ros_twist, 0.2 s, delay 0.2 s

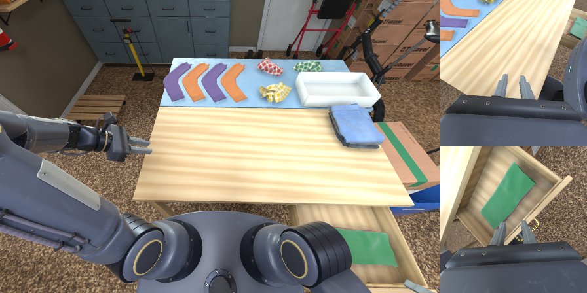R -23 -571 871, 40 8 -91, -66 -67 -35, 33. L 361 270 1010, 30 -64 -71, -91 -42 0, 25. Base. Camera 39 2 1528, 54 2 -84, 3 -100 0

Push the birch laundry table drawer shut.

right_twist: {linear: {x: -0.089, y: 0.070, z: -0.030}, angular: {x: 0.30, y: -0.32, z: -0.51}}
right_gripper: {position: 0.033}
left_twist: {linear: {x: 0.000, y: 0.000, z: 0.000}, angular: {x: 0.00, y: 0.00, z: 0.00}}
left_gripper: {position: 0.025}
cmd_vel: {linear: {x: 0.000, y: 0.000}, angular: {z: 0.00}}
